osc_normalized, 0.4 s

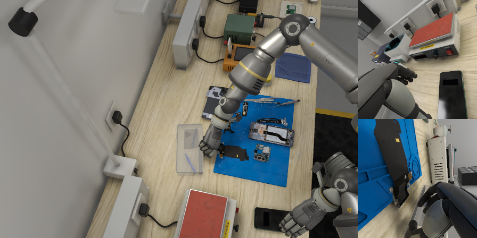R 684 -470 8, 51 -30 -81, 53 85 3, 18, tips 14 18 91, 14 59 92, 5 37 62, -8 34 56, -18 33 50. L 607 -96 122, 0 0 -100, -100 0 0, 81, tips 13 10 103, 18 -89 104, 3 -89 105, -11 -90 102, -24 -88 86. Camera 936 -30 1071, -19 -48 -85, -86 50 -9

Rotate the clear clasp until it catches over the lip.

[-0.025, 0.010, 0.004, 0.041, 0.084, 0.000, 0.94, 0.000, 0.017, -0.002, 0.006, -0.009, -0.009, 0.005, 0.000, -0.029, 0.000, -0.002, -0.022, 0.003, 0.000, -0.023, 0.000, 0.000, 0.000, 0.000, 0.000, 0.000, -1.00, 0.000, 0.000, 0.000, 0.000, 0.000, 0.000, 0.000, 0.000, 0.000, 0.000, 0.000, 0.000, 0.000, 0.000, 0.000]
